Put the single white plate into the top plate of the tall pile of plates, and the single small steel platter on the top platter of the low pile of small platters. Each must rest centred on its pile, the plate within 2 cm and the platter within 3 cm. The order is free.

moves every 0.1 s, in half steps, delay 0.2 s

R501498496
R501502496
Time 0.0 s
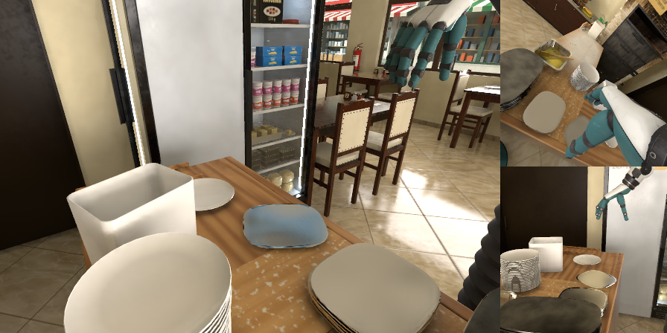C525 R578518375500600500417500445096t515488623i521606624m504606625r487607622l472604602e635451456

R501514496e494524507
R500532498e494542507
R500550498e492558506
R500554498e492560506
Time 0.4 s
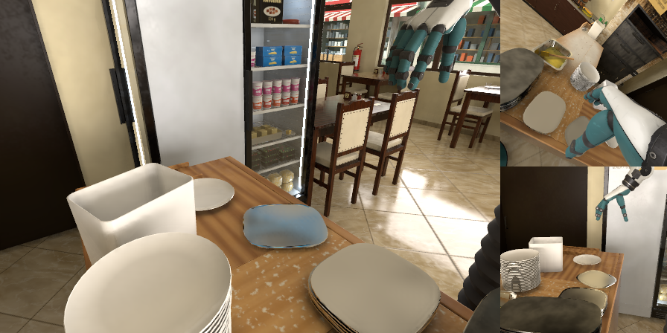C525 R578522375500600500417500445096t515488623i521606624m504606625r487607622l472604602e635454456

R501548496e494556507
R501544496e494556507
R501540496e494554507
R503540497e494554507
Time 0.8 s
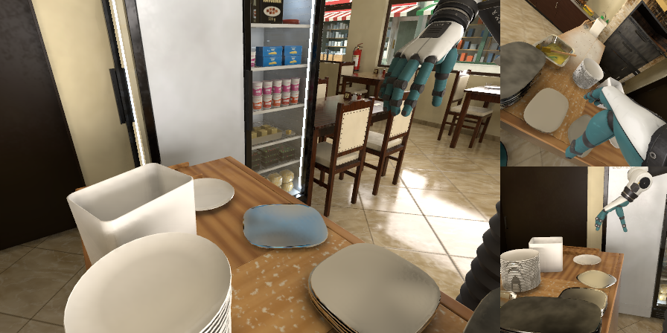C525 R578532375500600500417500445096t515488623i521606624m504606625r487607622l472604602e634464456

R502538499e496554509
R502534499e496554509
R502522499e502552509
hold
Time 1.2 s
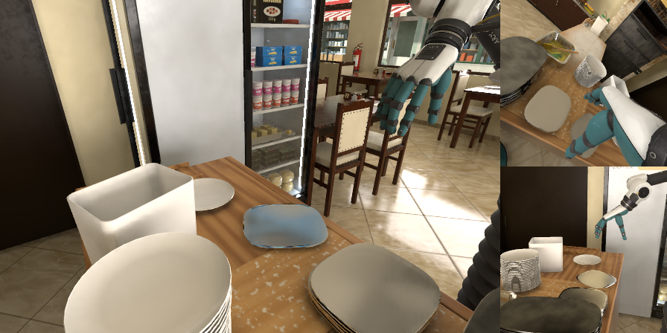C525 R578541375500600500417500445096t515488623i521606624m504606625r487607622l472604602e633474457

hold
hold
hold
hold
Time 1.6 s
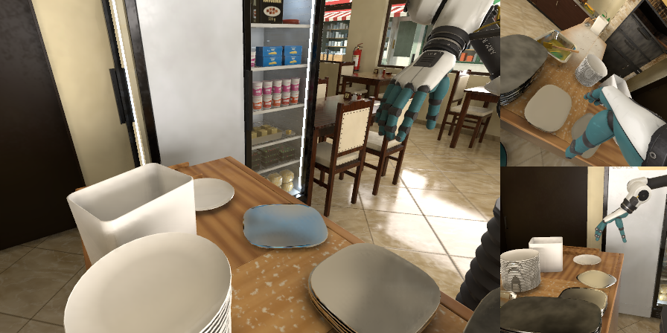C525 R578542375500600500417500445096t515488623i521606624m504606625r487607622l472604602e635477457

R501504502496498493500t500502501i500498501m500498500r500498500l500498501
R502506507490498483500t500512501i500488501m500488500r500488500l500491505
R501506513482500471500t500511501m500488500r500488500l500492504
R500504516477500459500t500513500i500489500m500488500r500489500l501493503
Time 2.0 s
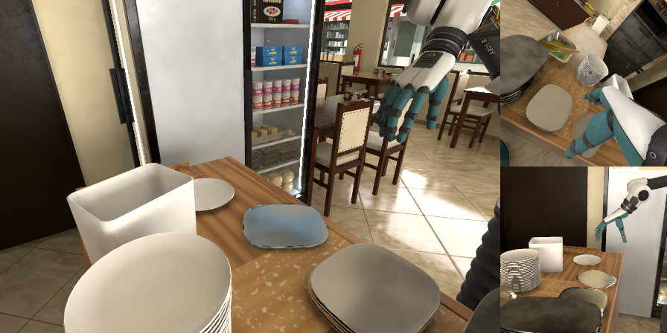C525 R578542376505600497417502444094t515492624i521600626m504602625r488602622l472601604e632481461

R500502516471500450500t500512500i500489500m500488500r500488500l501489503
R500500516468502445500t500513500i500488500m500488500r500488500l500487502
R500496516467502442500t500513500i500489500m500488500r500488500l499490500
R500492516467500442500t500511500i500489500m500488500r500489500l499494499
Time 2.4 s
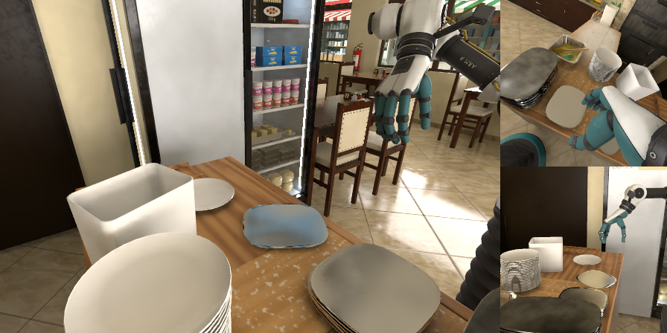C525 R579543379531593481419515443065t515507624i521586626m504587625r488587622l473587610e623497470

R500490516465498440500t500509499i500496499m500498499r500495500
R498490518465496440500t500501500i500496500m500496500r500496500l500497500
R495492519465496442500t500502500i500497500m500498500
R493494521466494444500t501516497i500489499m500493499
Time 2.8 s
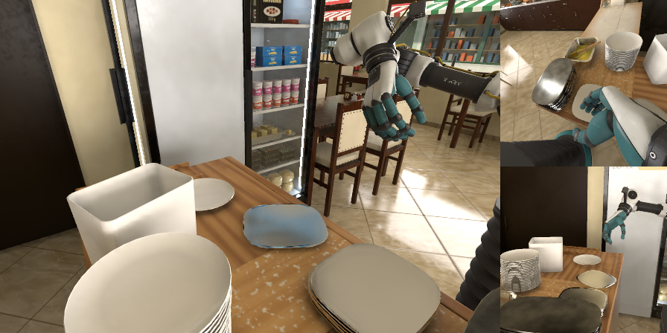C525 R580540382567562460431533436041t515520624i521575625m504577625r488576622l472578609e613527475

R493496521466494444500t500505500i500497500m500499500
R493496521468494447500t500496500i500503500e488598481
R490500522466492444500e490614473
R488504522466492444500t500495501
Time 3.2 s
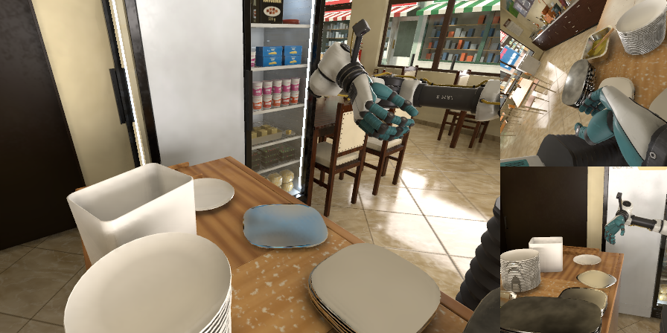C525 R579538386585522452448540425031t515526624i521571625m504573625r488574622l472576609e610548472

R485510521465490442500
R485512521464490444500
R485514519464490444500
R484516517465490442500
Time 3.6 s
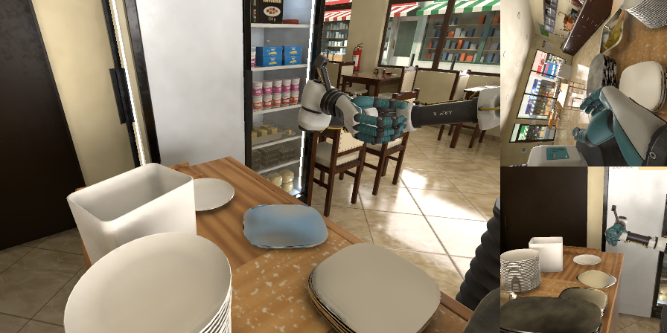C525 R576538391588483456465538414038t515521625i521574625m504574625r488574622l472576609e609563468

R482518514465488442500
R481520512465486442500
R480518507467486442500
R476514506465486442500
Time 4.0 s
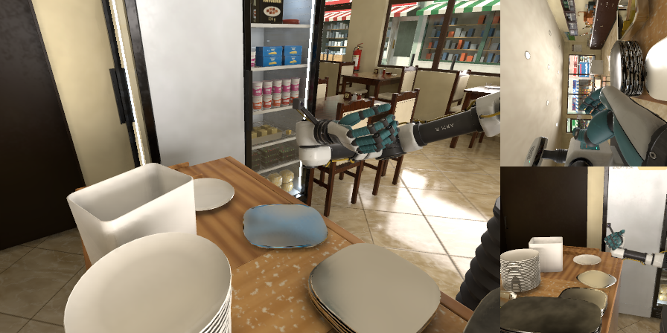C525 R571541395573437475487524404038t515521625i521574625m504574625r488574622l472576609e613584458

R473510508464484444500
R469508509464484444500
R465506510464482444500
R462504513464482446500
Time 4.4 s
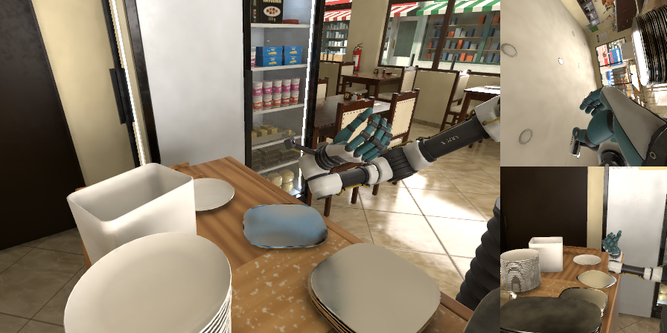C525 R564542398544410500503501400038t515521625i521574625m504574625r488574622l472576609e619598448

R454502518462480447500
R450502520462480447500
R443506521459478449500
R441512522459476449500
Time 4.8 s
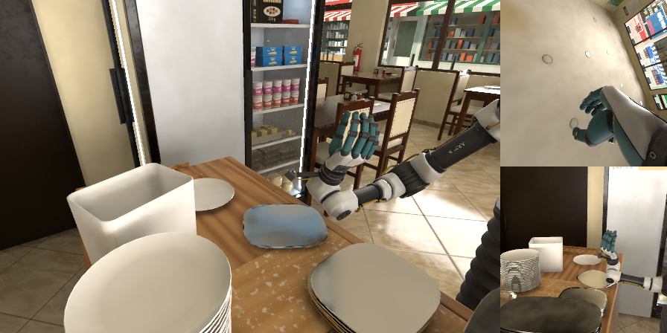C525 R554543403507404528511473404038t515521625i521574625m504574625r488574622l472576609e624605440

R435516521459476451500
R431520520460474453500
R426528517458474454500
R424534514458472454500
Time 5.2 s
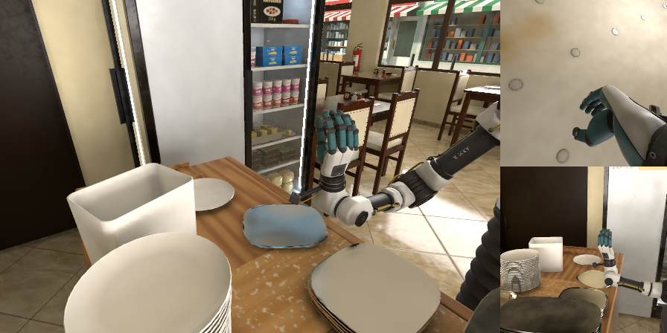C525 R539548408470419551512444418038t515521625i521574625m504574625r488574622l472576609e627609434

R422542505456472454500
R422548499456470454500
R422554491455470456500
R423556485457470456500
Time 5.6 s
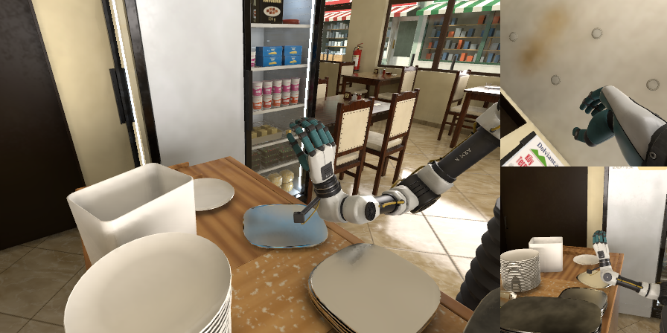C525 R524556410443446562506422438038t515521625i521574625m504574625r488574622l472576609e626610431

R427560478459472457500
R431562472459472457500
R438564466459472459500
R443564463459474459500
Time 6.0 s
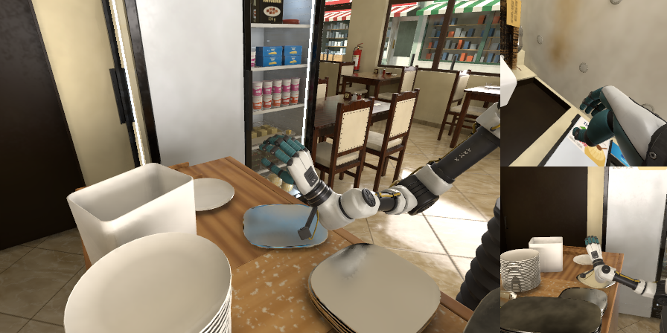C525 R506572406418489557489407466038t515521625i521574625m504574625r488574622l472576609e621608427

R449560463461476459500
R454560462461478459500
R460560463461480459500
R464560462461482459500
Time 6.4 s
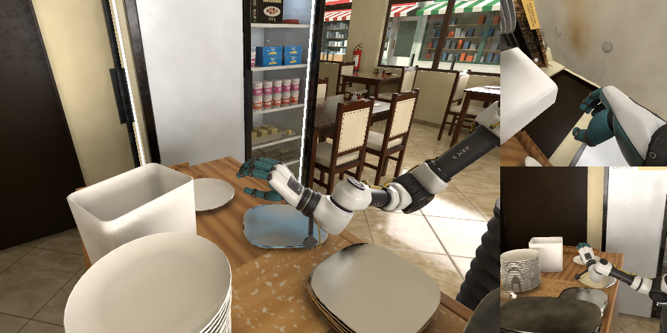C525 R495587398412527540467406489038t515521625i521574625m504574625r488574622l472576609e616605425

R471558466463484460500
R481556470467486465500
R488550481476490473500
R493546488484494482500
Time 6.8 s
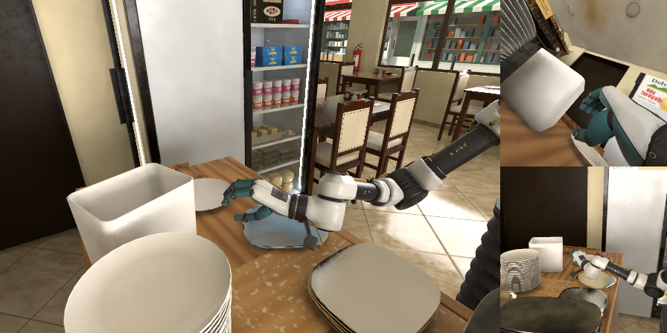C525 R489599391419554523446416505038t515521625i521574625m504574625r488574622l472576609e611602424

R499542496492498490500
R503540497
R504526499
hold
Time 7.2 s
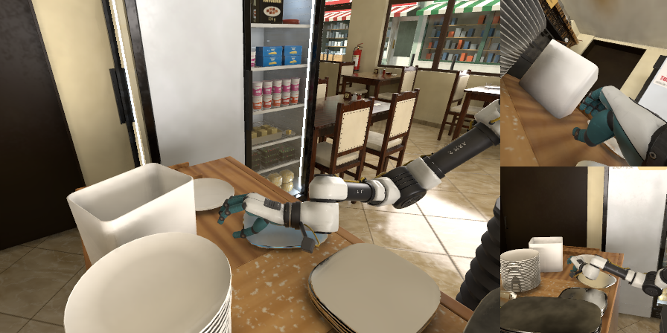C525 R488610389425564514437423511038t515521625i521574625m504574625r488574622l472576609e609601423

R502498500
hold
hold
hold
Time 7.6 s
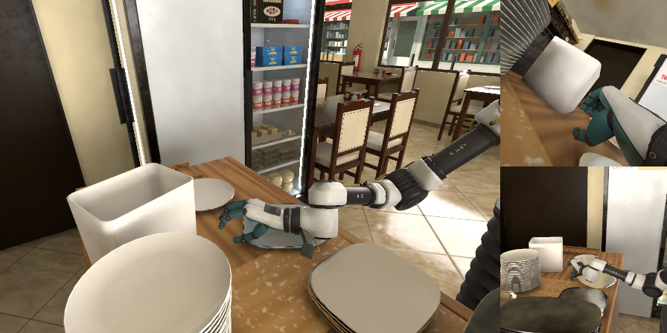C525 R488612389425564514437423511038t515521625i521574625m504574625r488574622l472576609e610601422

hold
R504492499
R505490497
R504492499
hold
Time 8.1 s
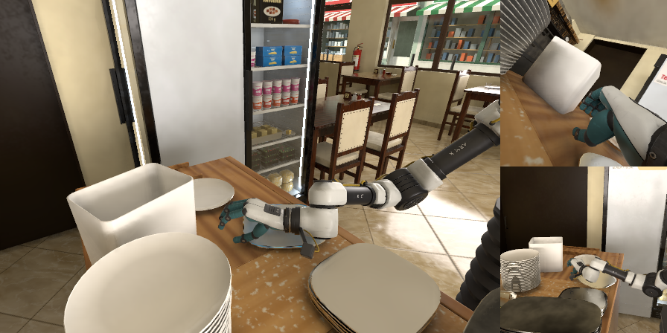C525 R488611389425564514437423511038t515521625i521574625m504574625r488574622l472576609e610601422

hold
R504498499
R504502499
R504506499
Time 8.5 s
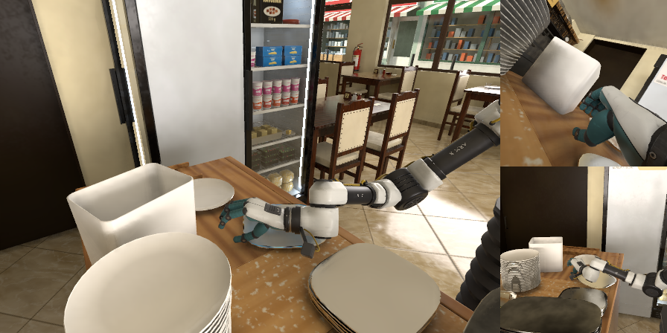C525 R488611389425564514437423511038t515521625i521574625m504574625r488574622l472576609e610601422

R504508499
R504510499
R504510499
R504508501
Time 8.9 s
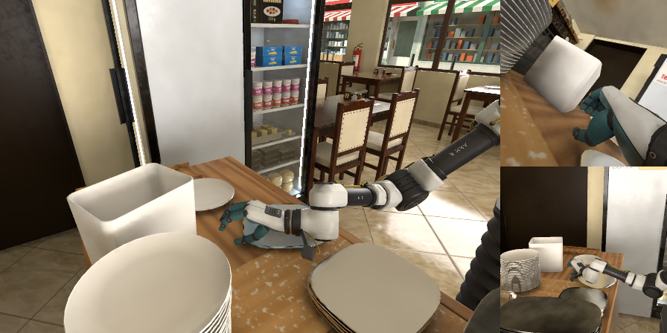C525 R488613389425564514437423511038t515521625i521574625m504574625r488574622l472576609e611602422

R504508501
R502508500
R502510499t500498500
R500492500
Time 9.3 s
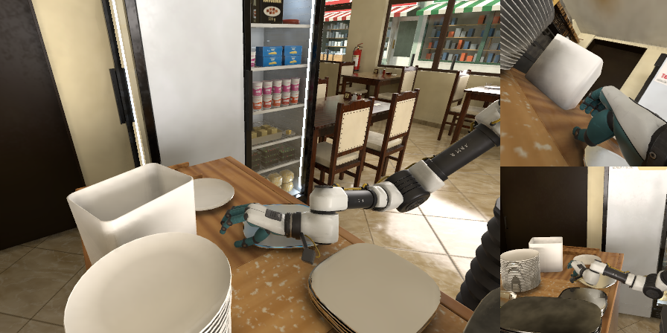C525 R489616389425564514437423511035t515524624i521574625m504574625r488574622l472576609e611602422

R500490500t500494500
Rt500493501
Rt500497500
hold
